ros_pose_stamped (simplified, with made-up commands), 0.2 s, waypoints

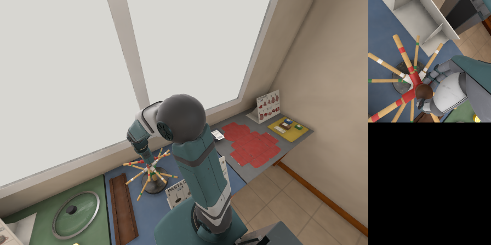R 467 134 334, 59 10 -80, -79 -13 -60, 30, tips 15 25 124, 24 70 125, 6 70 125. Base. Camera 13 133 966, 65 -35 -67, -48 -88 0
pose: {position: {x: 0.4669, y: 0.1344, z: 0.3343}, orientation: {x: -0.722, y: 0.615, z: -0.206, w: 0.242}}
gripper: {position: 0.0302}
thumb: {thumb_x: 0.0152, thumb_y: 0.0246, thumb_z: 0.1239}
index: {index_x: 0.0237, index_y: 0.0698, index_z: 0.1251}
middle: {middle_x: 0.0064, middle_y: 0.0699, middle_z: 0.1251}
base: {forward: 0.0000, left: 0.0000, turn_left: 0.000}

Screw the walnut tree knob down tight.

pose: {position: {x: 0.4675, y: 0.1347, z: 0.3342}, orientation: {x: -0.697, y: 0.643, z: -0.215, w: 0.233}}
gripper: {position: 0.0156}
thumb: {thumb_x: 0.0160, thumb_y: 0.0323, thumb_z: 0.1223}
index: {index_x: 0.0230, index_y: 0.0640, index_z: 0.1236}
middle: {middle_x: 0.0062, middle_y: 0.0648, middle_z: 0.1236}
